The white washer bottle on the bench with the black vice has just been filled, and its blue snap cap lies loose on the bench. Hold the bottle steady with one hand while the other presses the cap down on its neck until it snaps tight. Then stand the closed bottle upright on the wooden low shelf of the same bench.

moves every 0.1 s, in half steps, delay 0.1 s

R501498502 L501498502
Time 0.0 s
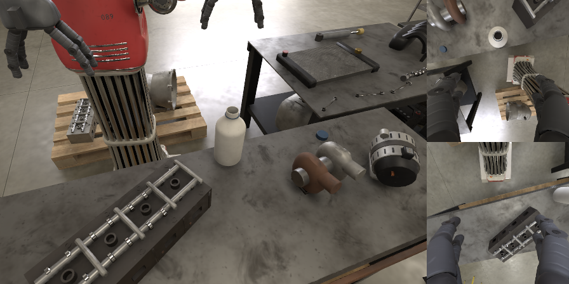C547 R418575374500600500599500511126t518426647i518574647m482574647r482426647e347510415 L516565421500600500401500489126t518574647i518426647m482426647r482574647e536527497

L507508501t500496500i500504500m500504500r500496500
L518522501498498501500t500493500i500508500m500508500r500492500
L536546502498496501500t500490500i500510500m500510500r500490500
L552568504497494499500t500490500i500510500m500510500r500490500e525552518
L561582504497492499500t500491500i500510500m500510500r500490500e523554523
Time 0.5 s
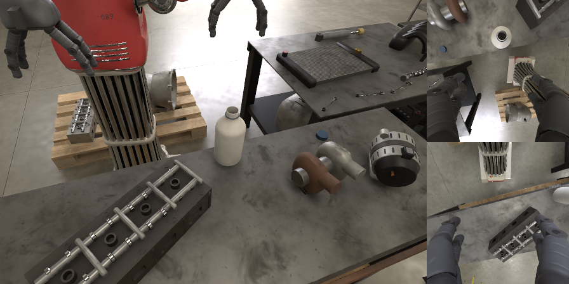C547 R418575374500600500599500511126t518426647i518574647m482574647r482426647e348510415 L523575421500600499401500487110t518563647i518437647m482437647r482563647e540535499

L563582505497492499500t500493500i500510500m500510500r500489500e523562523
L563584505497492497500t500495500i500511500m500511500r500489500e522568521
L563582504495492498500t500495500i500511500m500511500r500489500e513550525
L565582505495492498500t500494500i500511500m500511500r500489500e502520530
L568580506492492497500t500493500i500511500m500511500r500489500
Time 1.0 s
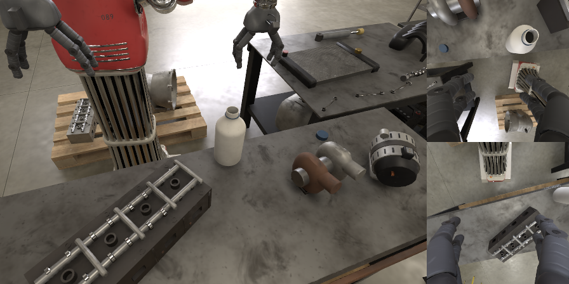C547 R418575374500600500599500511126t518426647i518574647m482574647r482426647e348510415 L540598421500600495402499479084t518553647i518453647m482453647r482547647e544548506

L570578507491492495500t500492500i500505500m500505500r500495500
R498498501 L575576507488492497500t500491500i500505500m500505500r500495500
L579574507485492496500t500491500i500504500m500504500
L579570507482492494500t500502500i500503500m500503500
L580566509480492493500t500492499i500518497m500518497r500482497
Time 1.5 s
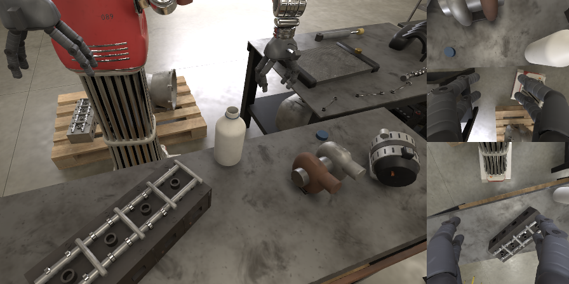C547 R418575374500600500599500511126t518426647i518574647m482574647r482426647e347510415 L560618423504599484404500472065t518542647i518461647m482461647r482539647e543547512

L583566510477492492500t500498500i500501500m500501500r500499500
L587562510475492491500t500495500
L589560510472492490500r500507501
L589556510471492488500r500504500
L589556510471492488500
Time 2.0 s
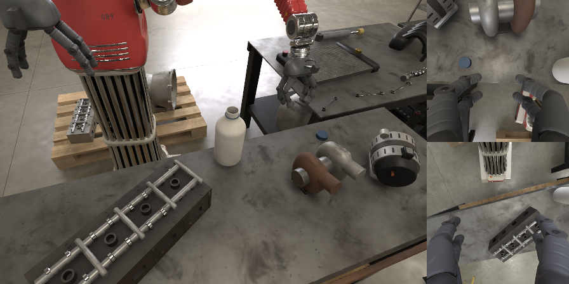C547 R418575374500600500599500511126t518426647i518574647m482574647r482426647e347510415 L583635424513592463406500466059t518538647i518463647m482463647r482537647e543550516

L589554510471492488500r500501500
L588554508470492487500
L577548508473492488500
L564538507478494490500
L548528505483496492500
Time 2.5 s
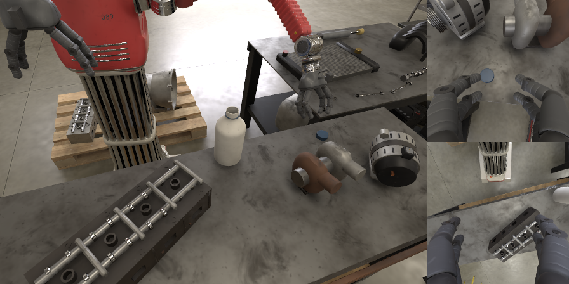C547 R418575374500600500599500511126t518426647i518574647m482574647r482426647e347510415 L605648426525579443408500460059t518538647i518462647m482462647r482538647e545561515

L531518502489498494500
L519510503494498496500
L507502501
hold
hold
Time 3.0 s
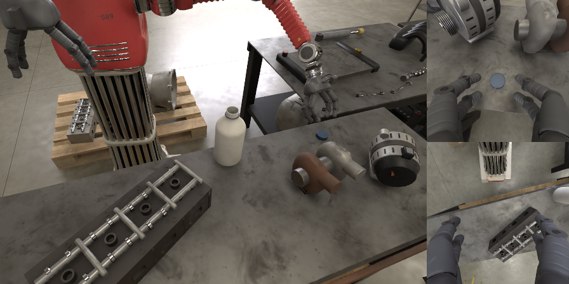C547 R418575374500600500599500511126t518426647i518574647m482574647r482426647e347510415 L609651426528575440409500459059t518538647i518462647m482462647r482538647e546565515

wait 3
L499496503
hold
L499496503
hold
hold
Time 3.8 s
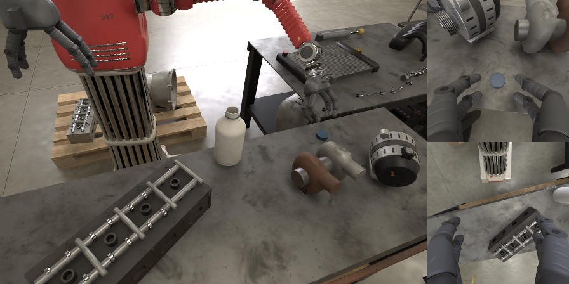C547 R418575374500600500599500511126t518426647i518574647m482574647r482426647e347510415 L609651427528575440409500458059t518538647i518462647m482462647r482538647e545565515

L502510490
L509522481
L515536470
L519542463
L516540467
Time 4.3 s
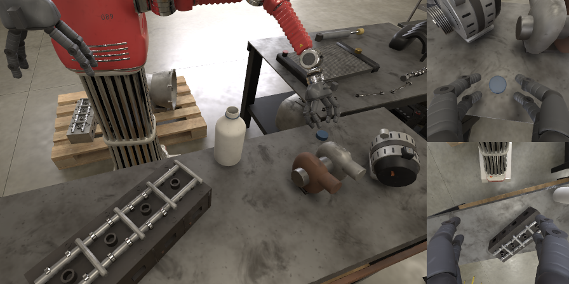C547 R418575374500600500599500511126t518426647i518574647m482574647r482426647e347510415 L612658421528575440409500459059t518538647i518462647m482462647r482538647e548571507

L513530475
L510520483
L506514489
hold
hold
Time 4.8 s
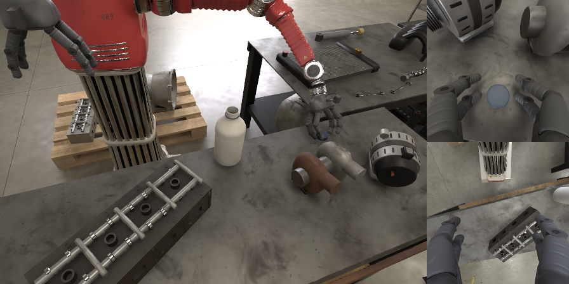C547 R418575374500600500599500511126t518426647i518574647m482574647r482426647e347510415 L615663416528575440409500459059t518538647i518462647m482462647r482538647e549575500

hold
Lm500510500r500491500
L500498500m500509502r500491502
Lm500516498r500484498
Lm500516497r500484498
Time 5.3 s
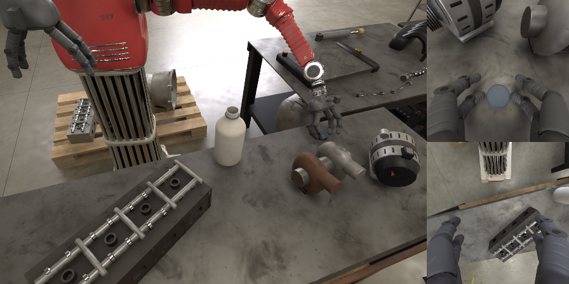C547 R418575374500600500599500511126t518426647i518574647m482574647r482426647e347510415 L615663416528575440409500458059t518538647i518462647m482472648r482529647e549575500

Lm500517496r500483496
Lm500518495r500482495
hold
hold
hold
L501478502499500503500
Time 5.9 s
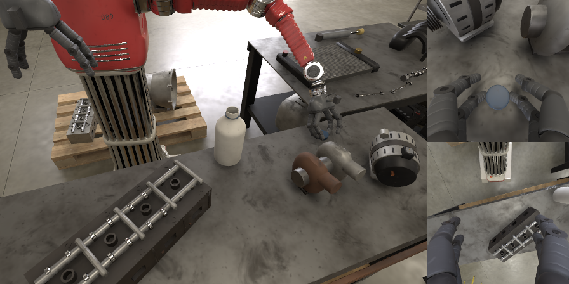C547 R418575374500600500599500511126t518426647i518574647m482574647r482426647e347510415 L615663416528575440409500458059t518538647i518462647m482473647r482527647e549575500

L501454502
L499424503
L496404502
L494390502500502500500
L487394501500504500500e491478541
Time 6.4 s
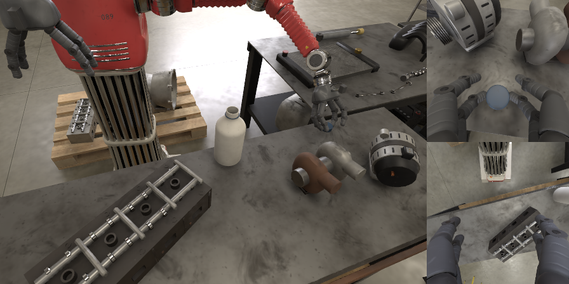C547 R418575374500600500599500511126t518426647i518574647m482574647r482426647e347510415 L614647416527575439409499459059t518538647i518462647m482473647r482527647e547568508

L470398500500508500500e488478544
L451404497500512500500
L432422499500516500500
L418436496498520501500
L409450496498524501500
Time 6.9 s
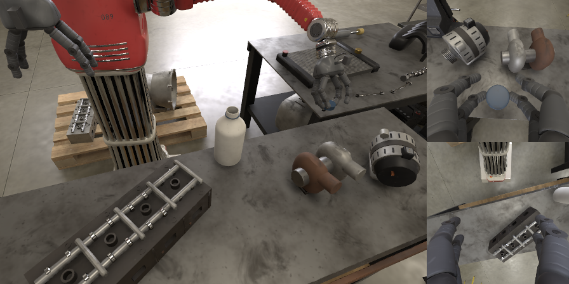C547 R418575374500600500599500511126t518426647i518574647m482574647r482426647e347510415 L602623416521575437405500468059t518538647i518462647m482473647r482527647e543562520

L402456494500526500500
L398464496501526502500
L399468493501526502500
L398470490499526503500
L401470488498526501500e494504516
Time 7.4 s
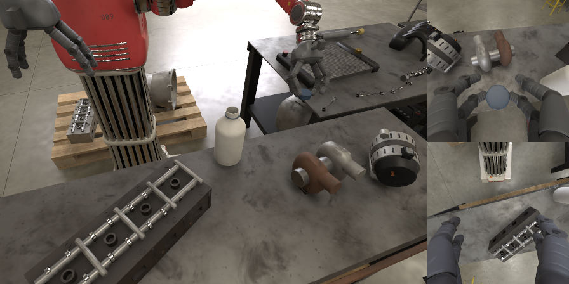C547 R418575374500600500599500511126t518426647i518574647m482574647r482426647e347510415 L576613414507575434401500490059t518538647i518462647m482473647r482527647e540557528

L399472487500528500500
L397470483500528500500
L398472481501528502500
L401474477501528502500
L402474475501528502500
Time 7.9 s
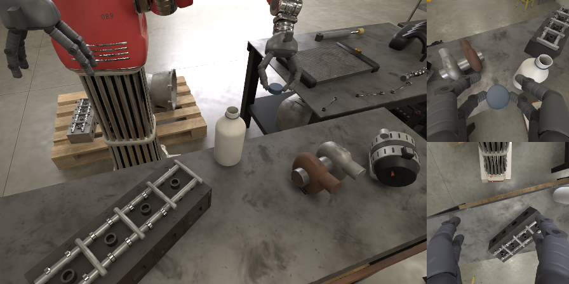C547 R418575374500600500599500511126t518426647i518574647m482574647r482426647e347509415 L549607409490575435401500514059t518538647i518462647m482473647r482527647e540558528

L407476477500526500500
L417478479498522501500
L435482485498518501500
L456486488501514502500
L471490493501510502500
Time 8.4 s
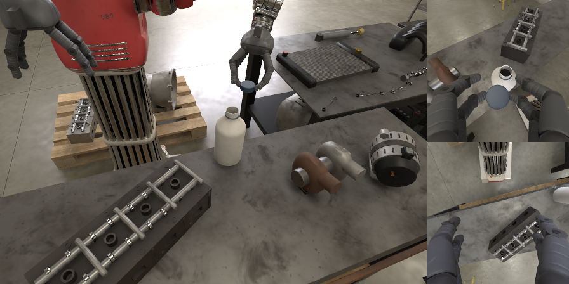C547 R418575374500600500599500511126t518426647i518574647m482574647r482426647e347509415 L528601404478575438406500533059t518538647i518462647m482473647r482527647e542559522

L486494497
hold
hold
hold
L500498500
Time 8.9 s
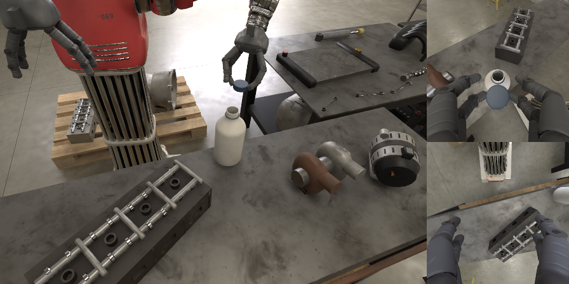C547 R418575374500600500599500511126t518426647i518574647m482574647r482426647e347509415 L525601403475575439407499536059t518538647i518462647m482473647r482527647e543559521

hold
L495500493
L492504482499500498500
L485510465
L481516450499500498500
L479520446
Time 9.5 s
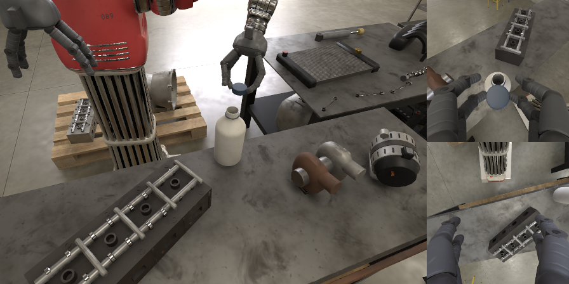C547 R418575374500600500599500511126t518426647i518574647m482574647r482426647e347509415 L523603397476575438407500536059t518538647i518462647m482473647r482527647e545562514

L479520452
L486520471
L493518488
L499516498
L500512500
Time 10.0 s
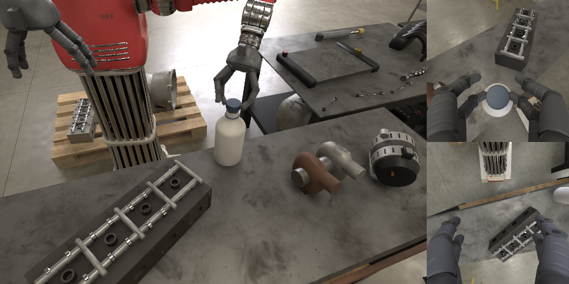C547 R418575374500600500599500511126t518426647i518574647m482574647r482426647e347509415 L519608389476575438407500536059t518538647i518462647m482473647r482527647e548565506

L501510502
L501510502
L499508503
L499508503
L501506502
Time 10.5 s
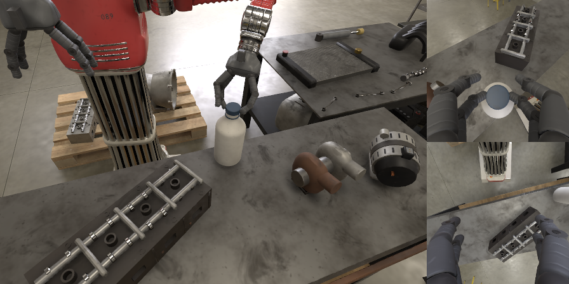C547 R418575374500600500599500511126t518426647i518574647m482574647r482426647e347509415 L519612389476575438407500536059t518538647i518462647m482473647r482527647e548565506

hold
L498500501
hold
hold
L501498502
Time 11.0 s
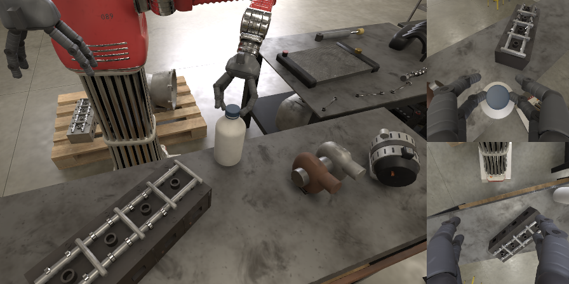C547 R418575374500600500599500511126t518426647i518574647m482574647r482426647e347509415 L519613388476575438407500536059t518538647i518462647m482473647r482527647e548565506

hold
Lm500509498r500491498
Lm500501500r500499500
L500500500t500501500m500499500r500501500
Li500499500
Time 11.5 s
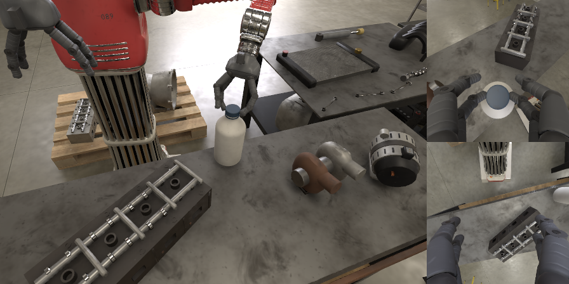C547 R418575374500600500599500511126t518426647i518574647m482574647r482426647e347509415 L519613389476575438407500536059t518538647i518462647m482472647r482529647e548565506

Lt500502500i500498500m500499500r500501500
Lt500502500i500497500m500499500
L501492506t500505500i500494500m500495500r500505500
L504482514t500508500i500492500m500489499r500512499
L508472525498500501500t500510500i500490500m500483499r500517499e494492531
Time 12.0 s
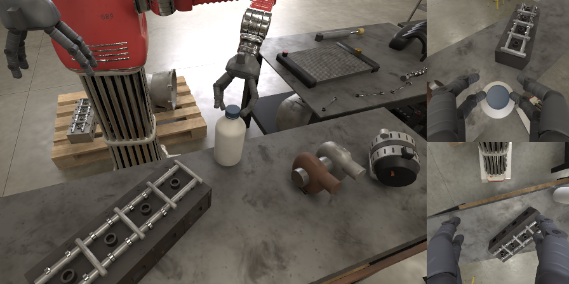C547 R418575374500600500599500511126t518426647i518574647m482574647r482426647e347509415 L520612389476575438407500536070t518544647i518457647m482467647r482534647e547564507

L513470536494498502500t500511500i500489500m500482500r500517500e488486549
L517482545489492505500t500511500i500488500m500484500r500515500
L518502547479488507500t500511500i500488500m500487500r500512500
L514530548473484509500t500511500i500488500m500488500r500511500
L512552547469482509500t500512499i500489499m500488499r500511499
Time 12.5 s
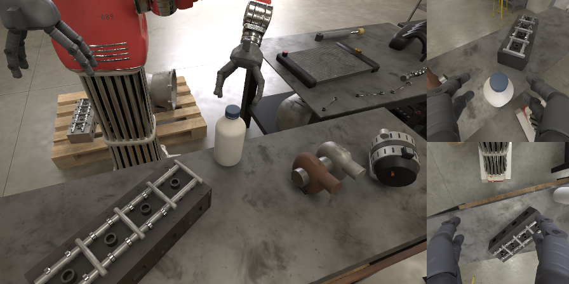C547 R418575374500600500599500511126t518426647i518574647m482574647r482426647e347510415 L524611400478565427404500528105t518561647i518439647m482444647r482556647e542558524

L506574545466482508500i500491499m500490499r500510499
L498588542466484508500t500504500i500496500r500506500
L494590537470486506500t500499500i500499500e502510499
L493576529476490506500i500502500m500499500r500501500e512508482
L494558522484492503500t500497500
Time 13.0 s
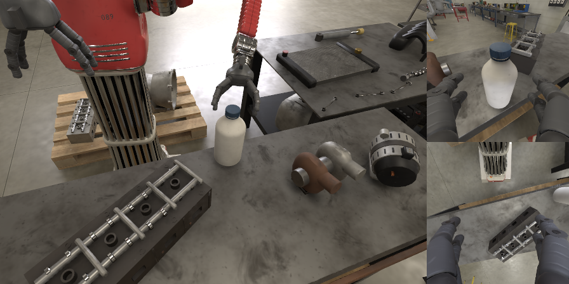C547 R418575374500600500599500511126t518426647i518574647m482574647r482426647e347510415 L524631409486541410401500515119t518567647i518432647m482434646r482566647e539559529

L496540515487494501500i500502500
L498524510
hold
L500500500500500500500
hold
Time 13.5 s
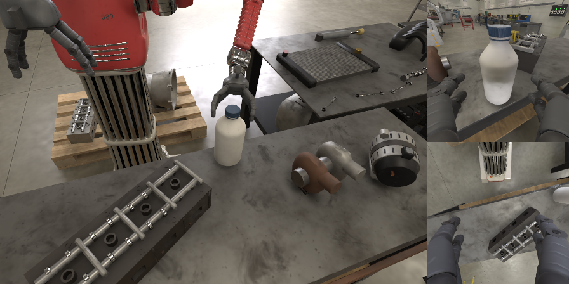C547 R418575374500600500599500511126t518426647i518574647m482574647r482426647e347510415 L523637411489536407401500512115t518566647i518434647m482434646r482566646e541561526

hold
L498502490
L496506476
L493512459
L494516450
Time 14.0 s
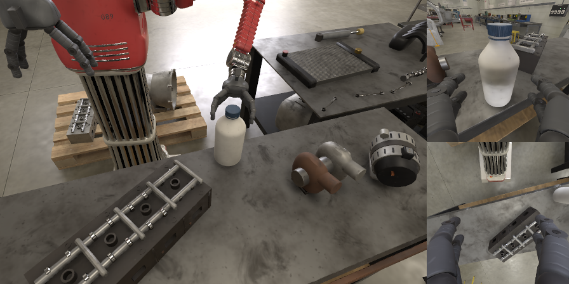C547 R418575374500600500599500511126t518426647i518574647m482574647r482426647e347510415 L522639406488536407401500513115t518566647i518434647m482434646r482566646e543563521

L494518450
L493516453
L493512459
L495508467
L497506477
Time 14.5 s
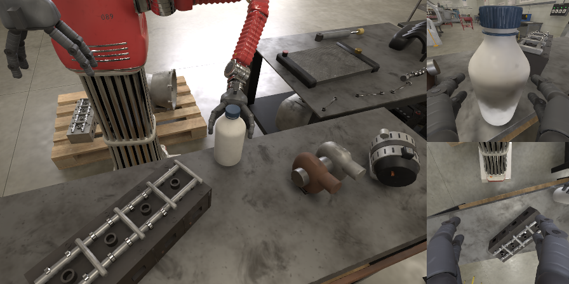C547 R418575374500600500599500511126t518426647i518574647m482574647r482426647e347510415 L521644395488536407401500513115t518566647i518434647m482434646r482566646e547569509

L496502486
L499500494
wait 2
L499498503
Lt500499500i500502500m500502500r500498500
Lt500496500i500505500m500506500r500494500
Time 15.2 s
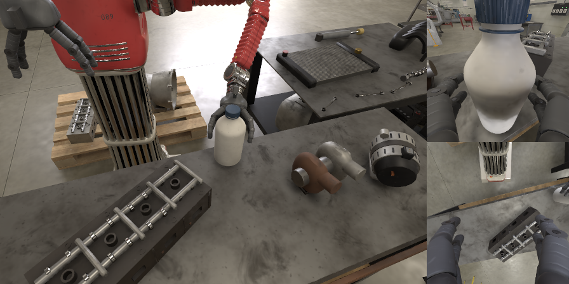C547 R418575374500600500599500511126t518426647i518574647m482574647r482426647e347510415 L521644393489536407401500512115t518565647i518435647m482434646r482565646e548570507

Lt500496500
Lt500496500i500505500m500505500r500495500
Li500505500m500506500r500494500
Lt500498500i500505500m500506500r500494500
Lt500498500i500505500m500506500r500494500
Lt500497500i500505500m500506500r500494500
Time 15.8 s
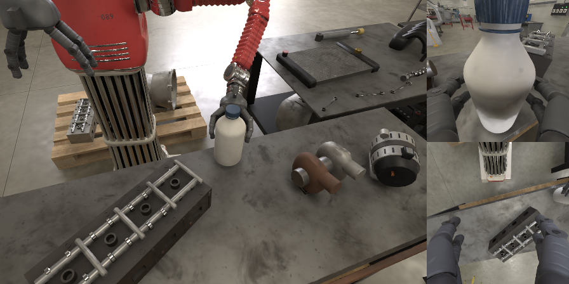C547 R418575374500600500599500511126t518426647i518574647m482574647r482426647e347510415 L521644393489536407401500512100t518560647i518443647m482444646r482555646e548570507

Lt500496500i500505500m500506500r500494500
Lt500496500i500505500m500506500r500499500
Lt500496500i500505500m500501500
Lt500496500i500501500
Lt500494501i500510501m500511501r500488501
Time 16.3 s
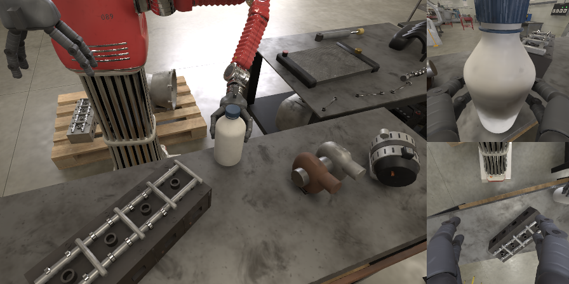C547 R418575374500600500599500511126t518426647i518574647m482574647r482426647e347510415 L520644393489536407401500512089t518554647i518449647m482449646r482553646e548570507

Lt500479500i500531497m500533497r500467498
Lt500466496i500549489m500550488r500449489
Lt500462494i500554485m500555485r500444486
hold
Lm500554484
Lr500446486
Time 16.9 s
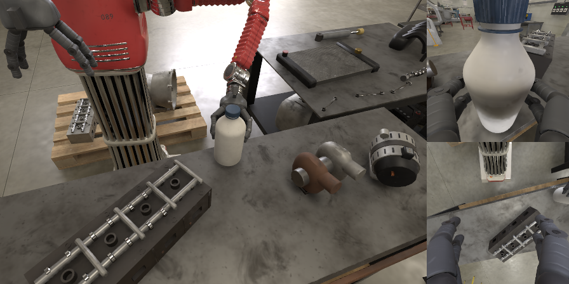C547 R418575374500600500599500511126t518426647i518574647m482574647r482426647e347510415 L520644393489536408401500512086t519552647i518450647m482450646r482551646e548570507

hold
hold
R500502504500496500500t500503500i500497500m500497500r500503500 L500482500499500503500
R499506507502492499500t500507500i500493500m500493500r500507500 L500464500
R498512510503488501500t500510500i500491500m500491500r500509500 L500434500
R495518513503484501500t500510500i500490500m500490500r500510500 L494414501
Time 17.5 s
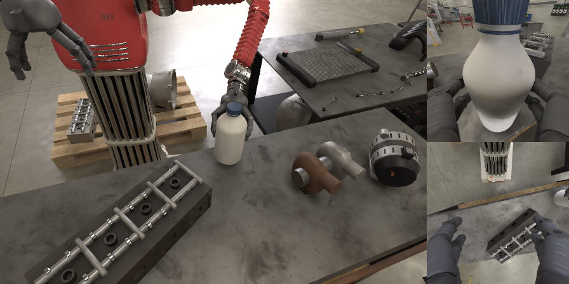C547 R418577374500600501599500516117t518433647i518567647m482567647r482433647e347510415 L521639393488536408401499512086t518552647i518450647m482450646r482551646e547568510

R494522518504480500500t500509500i500490500m500490500r500510500 L474410500497508499500
R494526518504478500500t500507500i500489500m500489500r500511500 L449418498498518501500
R494528518504476500500t500505500i500489500m500489500r500511500 L425444493498528501500
R494528518503476501500t500505500i500489500m500489500r500511500 L411468490498536501500
R495528519503476501500t500506500i500489500m500489500r500511500 L401486488500538500500
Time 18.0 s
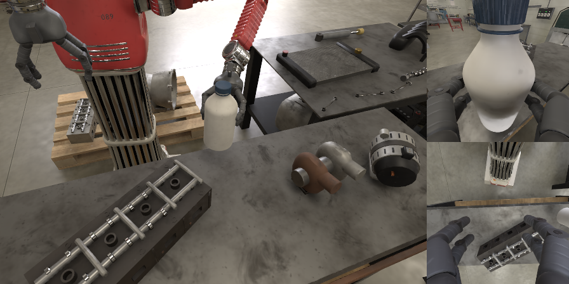C547 R417584379498600504594500535089t518445647i518551647m482551647r482449647e344513412 L506623391471536411405499531085t518552647i518450647m482450646r482551646e546565513

R496526521503476501500t500507500i500489500m500489500r500511500 L404492489500536500500
R495526524503476501500t500508500i500489500m500489500r500511500 L398498490500538500500
R494526522501476502500t500509500i500489500m500489500r500511500 L402500490498538501500
R497526523500476500500t500509500i500495500m500495500r500505500 L398504491498538501500
R498528525500476500500t500509500i500495500m500495500r500505500 L393506494498538501500
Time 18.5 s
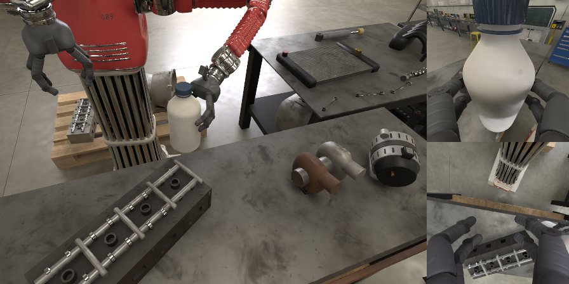C547 R416592384496600505584500555062t518457647i518535647m482535647r482465647e343515410 L480624388444536426420499560085t518552647i518450647m482450646r482551646e549574501

R495526524499476498500t500509500 L393512500498534501500
R496526526499476498500t500505500 L396520506500530500500
R497526528499476498500t500501499i500497499m500497499r500503499 L399526508500526500500
R497526528497476499500t500502500i500500499m500500499r500500499 L403530513500522500500
R497526528497476499500t500502500 L406536519500518500500
